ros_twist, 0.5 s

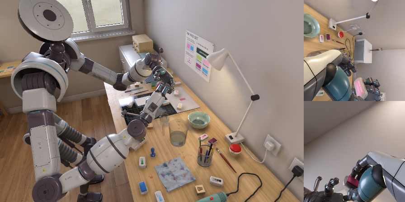R 655 -233 413, 42 91 -2, 56 -24 79, 30, tips 22 35 153, 34 85 154, 10 85 154. L 677 -181 411, -33 -94 8, -71 30 63, 75, tips 22 -10 153, 34 -106 155, 9 -104 155. Base. Camera 527 -1075 935, 8 82 -57, 99 -13 -5

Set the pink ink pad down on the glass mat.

right_twist: {linear: {x: -0.074, y: 0.094, z: -0.129}, angular: {x: -0.43, y: 0.31, z: -0.11}}
right_gripper: {position: 0.015}
right_thumb: {thumb_x: 0.000, thumb_y: 0.000, thumb_z: 0.000}
right_index: {index_x: 0.000, index_y: 0.000, index_z: 0.000}
right_middle: {middle_x: 0.000, middle_y: 0.000, middle_z: 0.000}
left_twist: {linear: {x: 0.008, y: 0.105, z: -0.002}, angular: {x: 0.00, y: 0.00, z: 0.00}}
left_gripper: {position: 0.085}
left_thumb: {thumb_x: -0.002, thumb_y: 0.004, thumb_z: 0.001}
left_index: {index_x: 0.002, index_y: -0.003, index_z: 0.000}
left_middle: {middle_x: 0.000, middle_y: -0.006, middle_z: 0.000}
cmd_vel: {linear: {x: 0.000, y: 0.000}, angular: {z: 0.000}}
